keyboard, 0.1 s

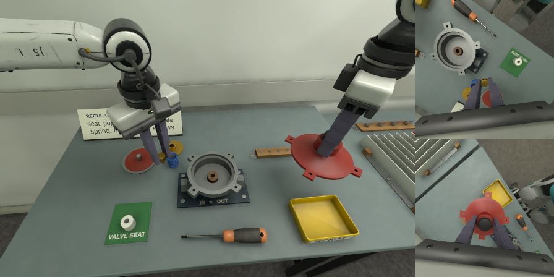R 263 292 271, 0 100 0, -65 0 -76, 47. L -117 358 288, 1 100 0, -71 1 -71, 21. Base. Head 0 46. Camera 489, 0 72 70, 100 0 0

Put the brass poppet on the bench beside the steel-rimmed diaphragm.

R> x10 L> a18 f11 w2 x21
